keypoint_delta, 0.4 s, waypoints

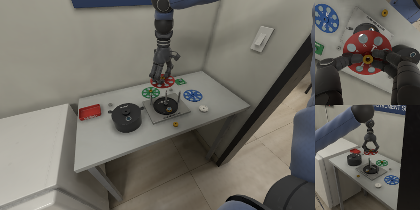R 27 368 599, 0 100 0, -62 0 -79, 21, tips 0 -23 158, 15 20 160, -15 21 160. Base. Head -13 43. Camera 569, 0 68 73, 100 0 0

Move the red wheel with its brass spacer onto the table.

R411518528492501488511500512t500515492i500484492m500485492 B500500500
